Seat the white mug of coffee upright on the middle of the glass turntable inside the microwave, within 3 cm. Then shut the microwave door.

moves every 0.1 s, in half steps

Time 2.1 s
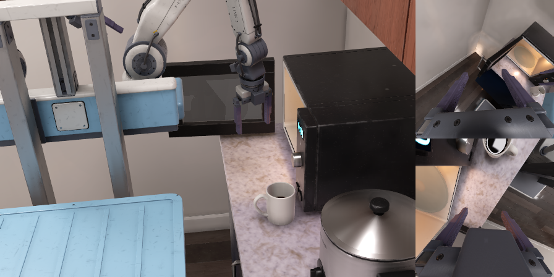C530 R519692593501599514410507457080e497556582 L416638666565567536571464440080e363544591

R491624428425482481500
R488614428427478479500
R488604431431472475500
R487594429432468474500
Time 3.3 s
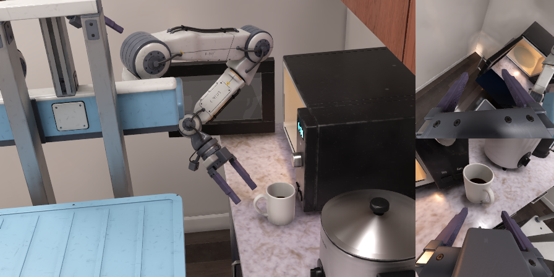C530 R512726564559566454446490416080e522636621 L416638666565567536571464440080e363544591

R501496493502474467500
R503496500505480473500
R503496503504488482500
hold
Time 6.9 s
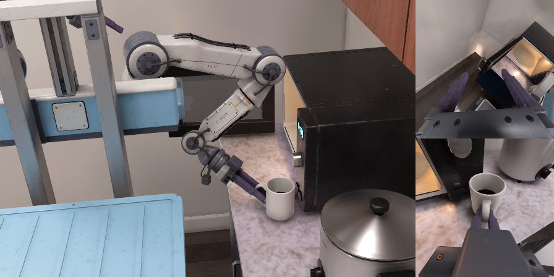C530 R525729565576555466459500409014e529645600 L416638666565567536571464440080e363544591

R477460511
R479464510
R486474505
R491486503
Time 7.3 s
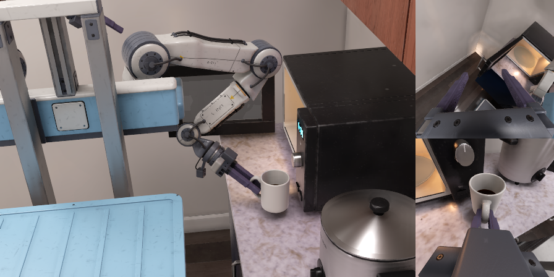C530 R522724567576555466459500409014e527643608 L416638666565567536571464440080e363544591

hold
hold
hold
R496496510497498497500
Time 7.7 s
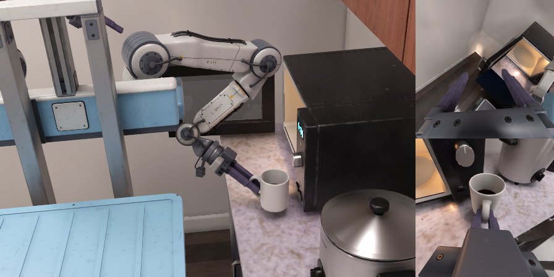C530 R521724567576555466459500409014e527643609 L416638666565567536571464440080e363544591

R491496520497496497500
R488494534499492496500
R485494545500490497500
R484492561500486497500
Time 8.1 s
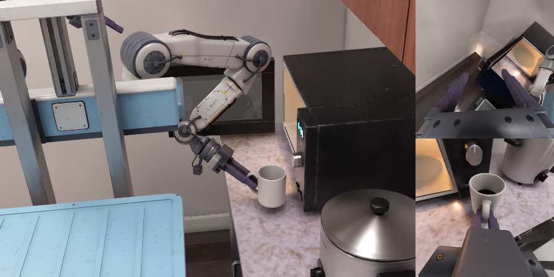C530 R519723572578554469463500407014e521644621 L416638666565567536571464440080e363544591

R488488576499482499500
R503480598499480499500
R524472611499480499500
R550468617500482497500
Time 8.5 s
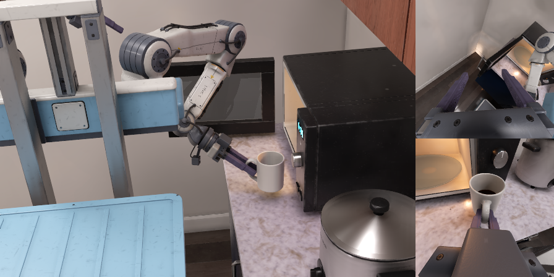C530 R520721585580554476471500404014e505638642 L416638666565567536571464440080e363544591

R571466613500482497500
R586468603500484497500
R599470593500484497500
R608476588500484497500
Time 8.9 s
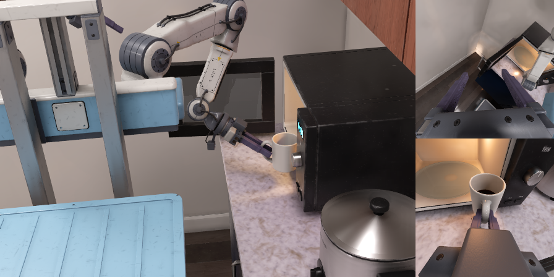C530 R534716604582554484481500402014e506620642 L416638666565567536571464440080e363544591

R614480582500484497500
R618486578500482497500
R619490576500482497500
R621492572500482497500
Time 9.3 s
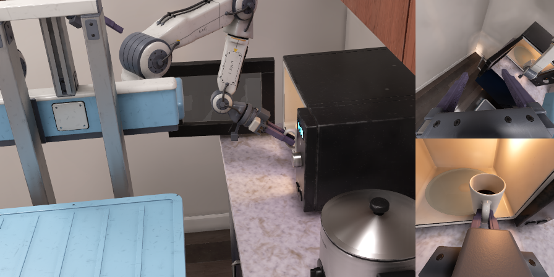C530 R553715616584554492490500400014e513609633 L416638666565567536571464440080e363544591

R621494569500482497500
R615494564500482497500
R607496558500482497500
R591500551500482497500
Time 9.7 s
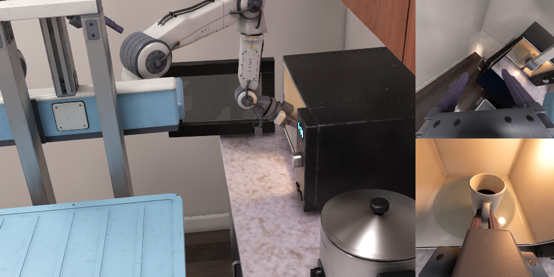C530 R570714625584554499499500400014e517606626 L416638666565567536571464440080e363544591

R577502542500486497500
R559508532500488497500
R544510525500492497500
R528512517501494499500
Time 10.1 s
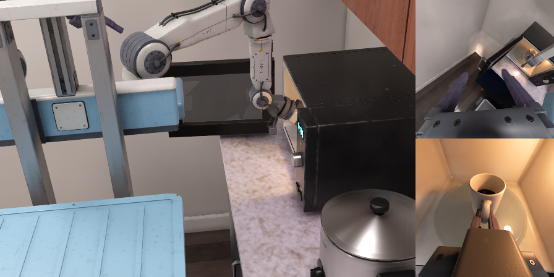C530 R581716631584554505507500400014e520608623 L416638666565567536571464440080e363544591

R518512510
R510512504
R504512501
hold
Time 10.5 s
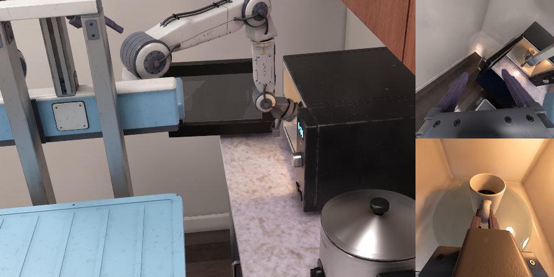C530 R583718632584554506507500400014e521611623 L416638666565567536571464440080e363544591

hold
R497502500
hold
hold
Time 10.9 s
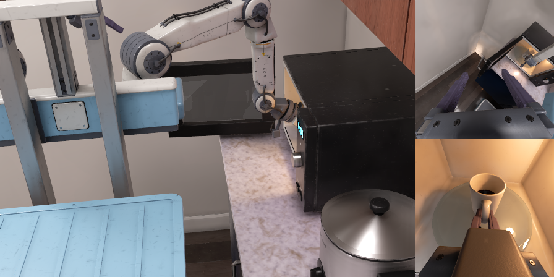C530 R583718632584553506507500400014e521612623 L416638666565567536571464440080e363544591

R499502499500500503522
hold
hold
R500500500
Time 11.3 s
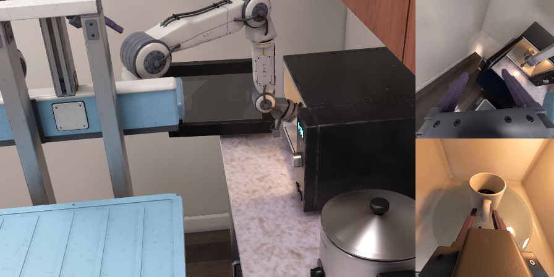C530 R583719632584554506507500400036e521611623 L416638666565567536571464440080e363544591

R487500498
R465496498
R436488498497500500500
R414472500494502500500
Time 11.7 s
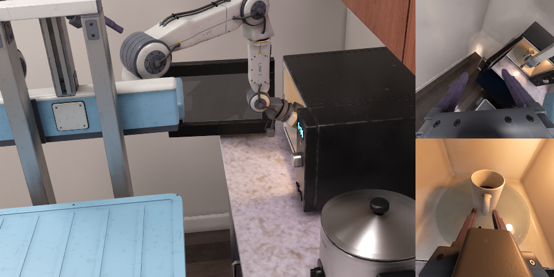C530 R579718632584554506507500400036e520610624 L416638666565567536571464440080e363544591

R397446509486506500500
R389416518479510501500
R386390530475512500464
R386376535473512498500
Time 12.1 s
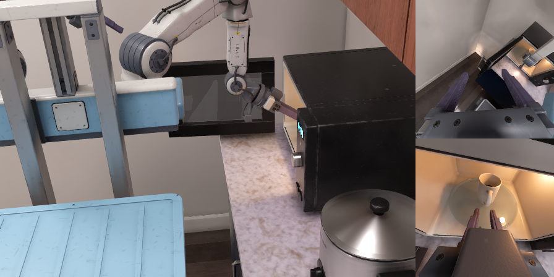C530 R560705635584555496503489401009e508599635 L416638666565567536571464440080e363544591

R386372541476510498500
R388370545480510497500
R388370551486508497500
R386372555492508497500
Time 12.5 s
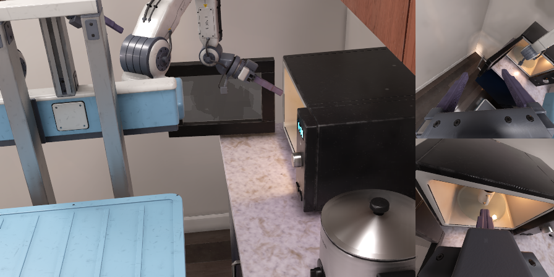C530 R543684643584552487498479402000e486580641 L416638666565567536571464440080e363544591

R386376564
R385382571501506499500
R383392581506506500500
R382406591511508503500
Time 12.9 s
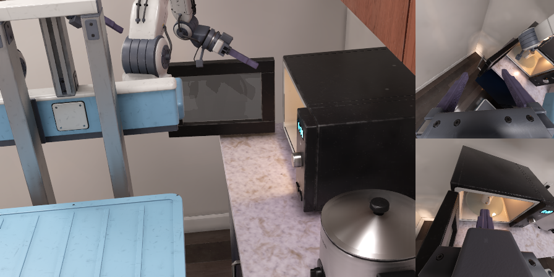C530 R527667653584551485495479402000e466566637 L416638666565567536571464440080e363544591

R377424600516510504500
R374444612521514507500
R371468617523516509500
R368490620525522512500
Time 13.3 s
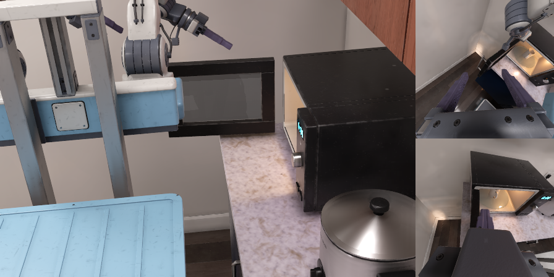C530 R507657670582555485489489401000e453563635 L416638666565567536571464440080e363544591

R367512613524528513500
R369534603524534513500
R372558580520544512500
R375582555515554510500
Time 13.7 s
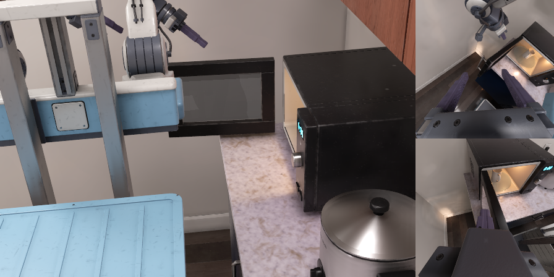C530 R484662688574563476468501405000e445574645 L416638666565567536571464440080e363544591

R385596523508562509500
R397602495503566506500
R420584469497556503500
R450556454496536501500
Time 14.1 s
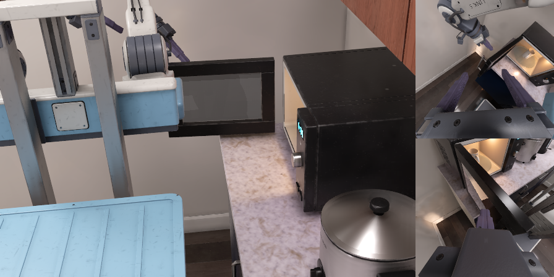C530 R469676689561566456441501419000e440593656 L416638666565567536571464440080e363544591

R477526447
R492508443
R499502439500502500500
R502500431
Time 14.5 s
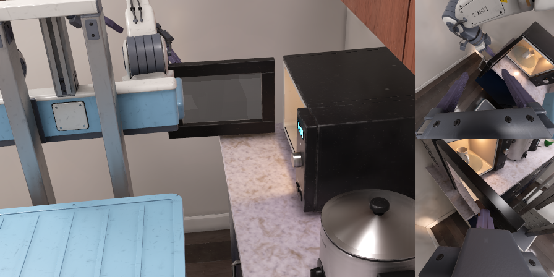C530 R466679679558565451435500424000e439591655 L416638666565567536571464440080e363544591

R505500417
R511498403499502499500
R520500386
R530500373497500497500
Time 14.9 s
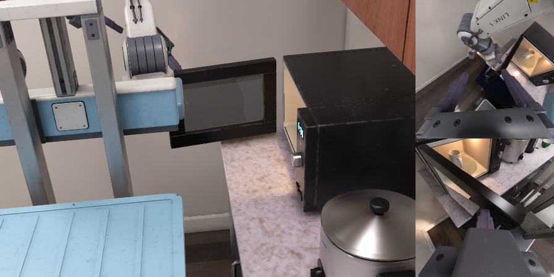C530 R468679663558565451435501424000e439582650 L416638666565567536571464440080e363544591

R541498365497500497500
R553498362
R565498364496500499500
R575498368496500499500
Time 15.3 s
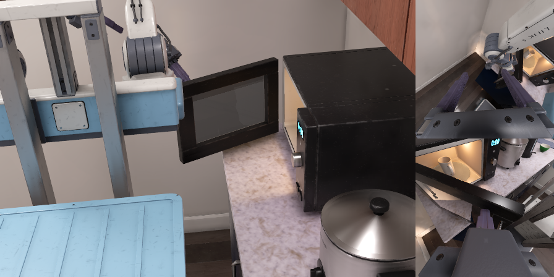C530 R475679644559563450435501424000e442573644 L416638666565567536571464440080e363544591

R585498375497502497500
R592500382497502497500
R599500392497500497500
R604500404497500497500
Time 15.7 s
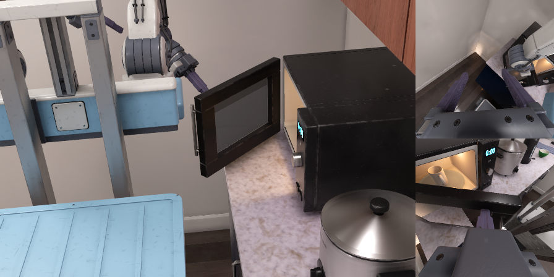C530 R492679623560562449435500424000e451568640 L416638666565567536571464440080e363544591

R606498416497500497500
R606498428497500497500
R603498439497500497500
R601500449
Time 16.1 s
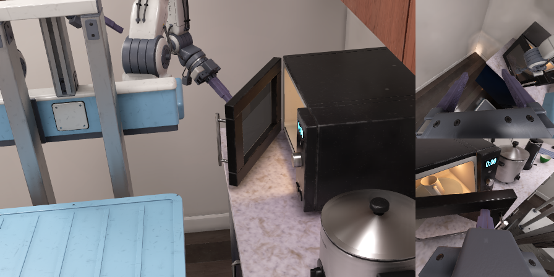C530 R506679612560560448435500424000e466567638 L416638666565567536571464440080e363544591

R597500459
R594500467497500497500
R587498474
R578498480
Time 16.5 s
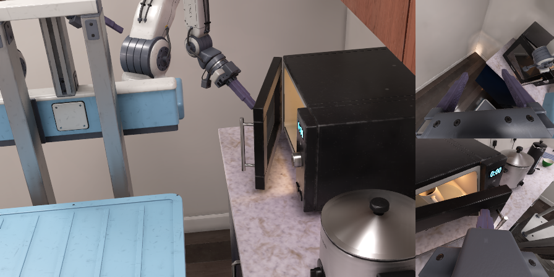C530 R523679606561559447434500425000e479568633 L416638666565567536571464440080e363544591

R569498485500498497500
R561498488
R557500492
R550500494499500499500
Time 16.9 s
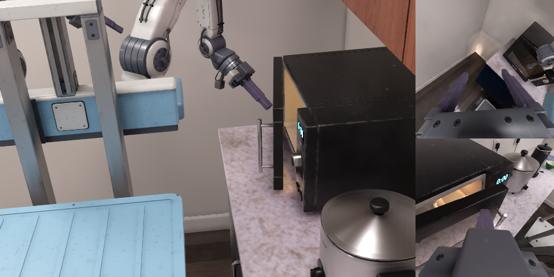C530 R533679604562559447435500424000e487569629 L416638666565567536571464440080e363544591

R538500496
R524500499499500499500
hold
hold
